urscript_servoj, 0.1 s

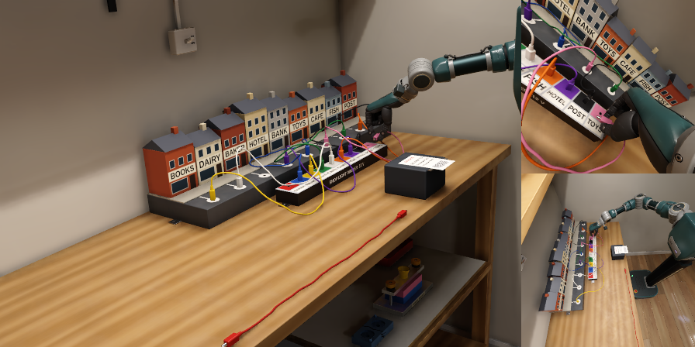R joints 58 64 -71 90 54 -40 31, 627 -330 66, 12 0 -99, 99 9 12, 1, tips 14 36 125, 16 57 126, 7 45 62, -10 43 56, -22 42 50. Torso joints 692. Base. Camera -219 1170 550, 62 -71 -32, -77 -63 -8
servoj([1.0117, 1.1149, -1.2379, 1.5627, 0.9394, -0.6975, 0.5469])
rq_move(254)
set_thumb([0.014, 0.036, 0.125])
set_index([0.016, 0.057, 0.126])
set_middle([0.007, 0.045, 0.062])
set_ring([-0.010, 0.043, 0.056])
set_little([-0.022, 0.042, 0.050])
set_torso([0.692])
set_base([0.000, 0.000, 0.0000])

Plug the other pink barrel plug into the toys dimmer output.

servoj([1.0093, 1.0948, -1.2149, 1.5526, 0.9275, -0.8000, 0.7000])
rq_move(255)
set_thumb([0.016, 0.049, 0.121])
set_index([0.018, 0.045, 0.121])
set_middle([0.006, 0.045, 0.063])
set_little([-0.022, 0.042, 0.051])
set_base([0.000, 0.000, 0.0001])
